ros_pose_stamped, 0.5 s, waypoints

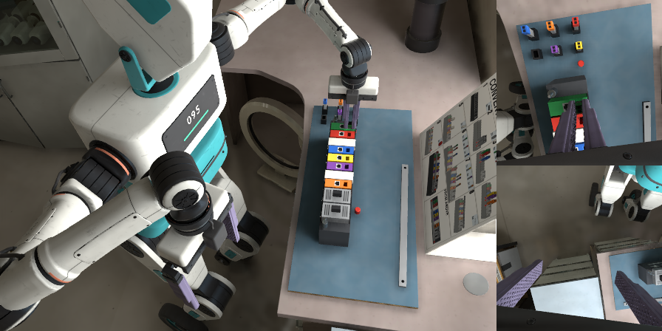R 360 -275 412, 0 0 -100, 0 100 0, 128. L 373 388 125, 0 0 -100, 95 31 0, 11. Base. Camera 658 -513 1138, -38 50 -78, 87 48 -11
right_pose: {position: {x: 0.3597, y: -0.2755, z: 0.4117}, orientation: {x: 0.000, y: 1.000, z: 0.000, w: 0.000}}
right_gripper: {position: 0.1280}
left_pose: {position: {x: 0.3734, y: 0.3879, z: 0.1250}, orientation: {x: -0.589, y: -0.808, z: -0.002, w: 0.000}}
left_gripper: {position: 0.0109}
base: {forward: 0.0000, left: 0.0000, turn_left: 0.000}

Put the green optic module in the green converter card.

right_pose: {position: {x: 0.3603, y: -0.2750, z: 0.4122}, orientation: {x: 0.000, y: 1.000, z: 0.000, w: 0.000}}
left_pose: {position: {x: 0.3734, y: 0.3881, z: 0.1241}, orientation: {x: -0.587, y: -0.809, z: -0.001, w: 0.000}}
left_gripper: {position: 0.0239}
